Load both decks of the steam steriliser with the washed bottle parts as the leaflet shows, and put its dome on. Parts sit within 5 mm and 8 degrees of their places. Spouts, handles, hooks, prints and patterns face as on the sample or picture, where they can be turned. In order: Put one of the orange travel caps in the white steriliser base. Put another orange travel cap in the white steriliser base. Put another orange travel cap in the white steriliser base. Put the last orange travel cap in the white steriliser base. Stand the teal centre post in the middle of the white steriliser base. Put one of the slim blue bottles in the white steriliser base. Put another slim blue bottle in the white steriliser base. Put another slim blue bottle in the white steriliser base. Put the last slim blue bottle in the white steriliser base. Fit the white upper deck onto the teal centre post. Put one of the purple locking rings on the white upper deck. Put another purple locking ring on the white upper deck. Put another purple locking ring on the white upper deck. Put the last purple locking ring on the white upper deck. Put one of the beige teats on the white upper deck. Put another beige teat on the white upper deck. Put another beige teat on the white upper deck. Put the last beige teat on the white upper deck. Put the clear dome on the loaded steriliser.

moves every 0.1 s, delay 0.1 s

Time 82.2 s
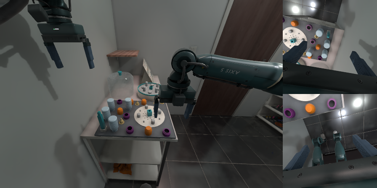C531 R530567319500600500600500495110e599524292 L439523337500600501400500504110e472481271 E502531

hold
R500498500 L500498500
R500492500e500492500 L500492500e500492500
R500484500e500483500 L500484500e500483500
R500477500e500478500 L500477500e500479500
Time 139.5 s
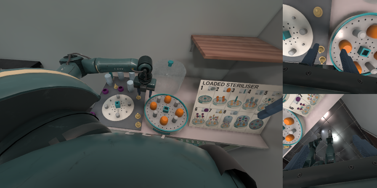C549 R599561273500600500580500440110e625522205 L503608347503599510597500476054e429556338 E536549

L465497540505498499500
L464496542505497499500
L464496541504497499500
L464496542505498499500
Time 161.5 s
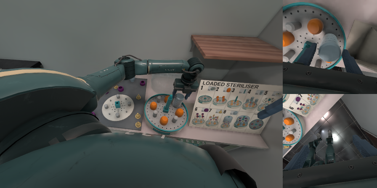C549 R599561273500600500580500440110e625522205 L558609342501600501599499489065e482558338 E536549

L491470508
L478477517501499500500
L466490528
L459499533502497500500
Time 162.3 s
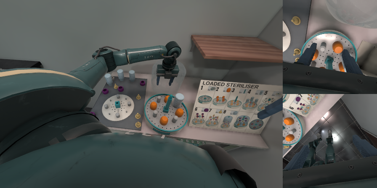C549 R599561273500600500580500440110e625522205 L532600363501600508600499496065e461552344 E536549

L458504534505495500500
L457504535505495501500
L458504535505495501500
L458504535506495501500
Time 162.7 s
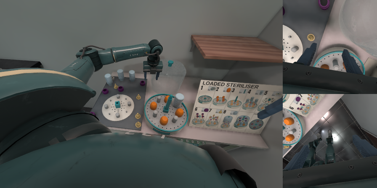C549 R599561273500600500580500440110e625522205 L514601378500599516600500504065e445551344 E536549

L457504535506495500500
L457503535505495500500
L458503535505495501500
L459503535505495501500
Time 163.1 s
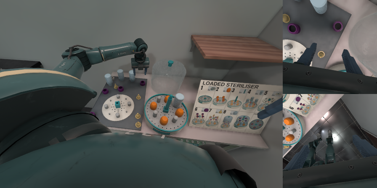C549 R599561273500600500580500440110e625522205 L495603393498597523599500511065e433550341 E536549

L458504535505495501500
L458504535506495501500
L457503535506495501500
L458503534504496501500
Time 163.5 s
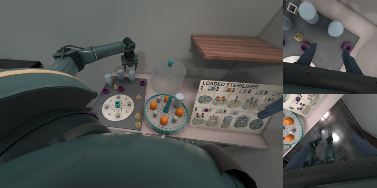C549 R599561273500600500580500440110e625522205 L476605408494595531598500519065e427549339 E536549

L458504534503497501500
L460509533502498500500
L464513529502499500500
L476516519
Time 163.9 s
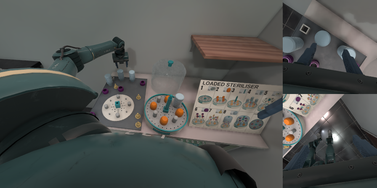C549 R599561273500600500580500440110e625522205 L458608423492594533597500523065e426550338 E536549

L489516510
L497510504
hold
hold
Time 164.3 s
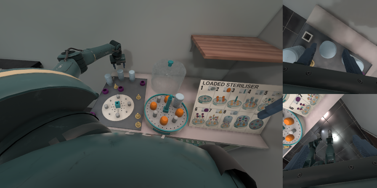C549 R599561273500600500580500440110e625522205 L453613427492594534597500523065e429552339 E536549

hold
L500506498500499500500
L499513497
L499520498
